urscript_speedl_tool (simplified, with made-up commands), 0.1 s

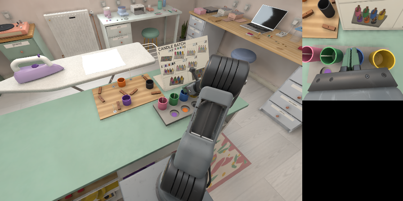R 213 584 620, -44 70 57, 79 0 61, 2. Base. Head -26 48. Camera 687, 0 74 67, 100 0 0

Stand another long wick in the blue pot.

speedl(in_tool([0.000, 0.000, 0.000, 0.00, 0.00, 0.00]), a=5)
rq_move(197)
set_base([0.000, 0.000, 0.00])
set_head([0.00, 0.00])
